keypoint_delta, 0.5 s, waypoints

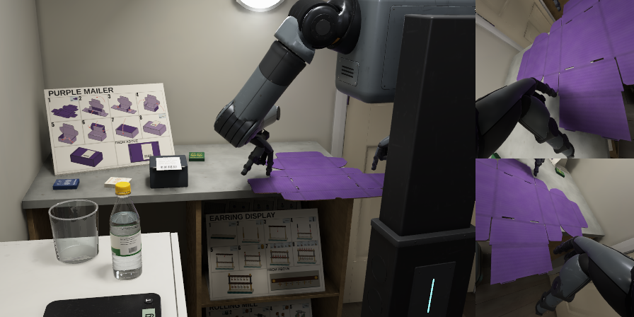R 545 573 1614, 14 99 -9, -83 16 53, 68, tips 17 -11 122, 29 104 124, 6 44 75, -13 40 67. L 75 574 1542, -25 97 -4, -68 -21 -71, 68, tips 17 13 122, 28 -99 125, 6 -44 75, -13 -40 67. Base. Camera 1457, 1 33 95, 100 -2 0

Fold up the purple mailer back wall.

R437485584473488465544496466t500518496i498482495m500500500r500500500 L517487478492509553525492531t500500500i500495499m500500500r500500500 B500500500
